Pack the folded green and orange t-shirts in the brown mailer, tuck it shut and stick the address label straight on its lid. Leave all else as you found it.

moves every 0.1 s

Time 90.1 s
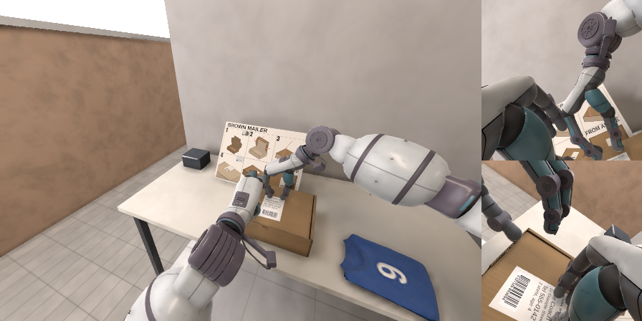C529 R532606380499600500409499541020t520535655i530576655m506575655e623560282 L511589362530563572485577438044t521474653i530410654m506410654e418654263 E517529

R491502482t502509498 L462476520e467483526
R494509486 L462478524e466482524
R496512491 L465479522e469482520
R498512496 L472483517e475485515
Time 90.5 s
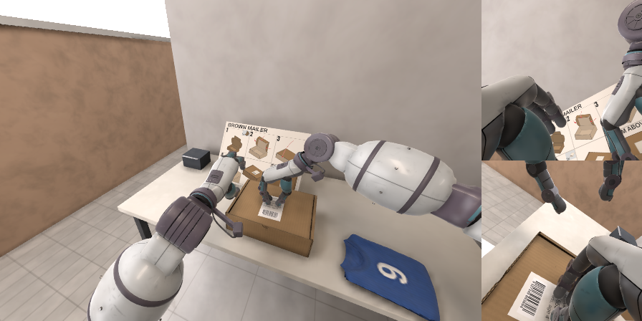C529 R529609375499600500409499541013t521541653i530575655m506574654e625561280 L495580371530563572485577438055t521479653i530404654m506404654e405646273 E517529

R499510499 L481489511
L491495505
R500502500 L498499502
R500496500
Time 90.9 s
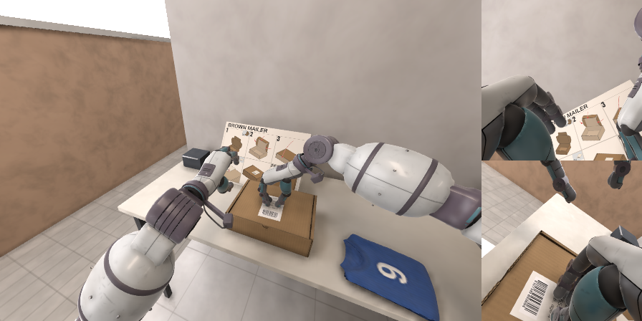C529 R529610375500600500409500540013t521542653i530575655m506574654e625562280 L492577373530563572485577438055t521480653i530404654m506404654e400643276 E517529

R499490497e502492500
R496487491
R494490484
R493497481
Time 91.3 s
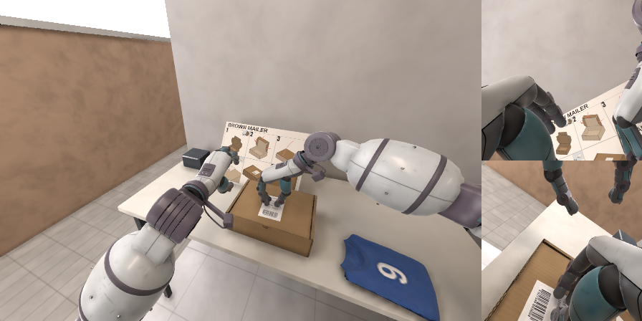C529 R527606370499600500409499540013t522542653i530575655m506574654e627559279 L492577373530563572485577438055t521480653i530404654m506404654e400643276 E517529

R494503483
R495509488
R497512494
R498512498
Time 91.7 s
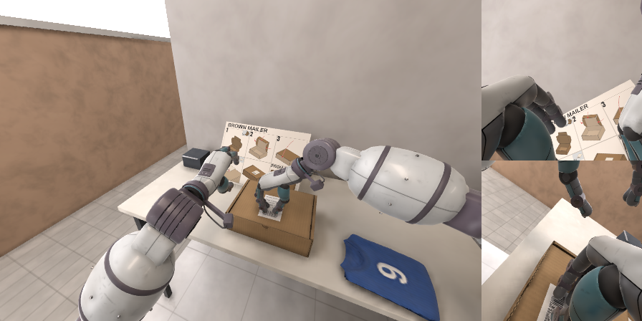C529 R525610366499600500409499540013t522542653i530575655m506574654e628561276 L492578373529563572485577438055t521480653i530404654m506404654e400643276 E517529

R499509499
R500505500
R500501500e500497501
R500494500e501493501
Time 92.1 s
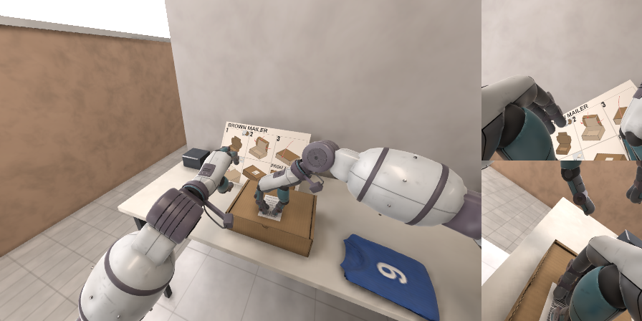C529 R525610365500600500409500540012t521542653i530575655m506574654e628561277 L492577373529563572485577438055t521480653i530404654m506404654e400643276 E517529

R502483500t500495500i500503500m500504500
R508470497500500500500t500492500i500507500m500507500
R515461494t500490500i500510500m500510500
R524459490t500491500i500509500m500509500e515480487
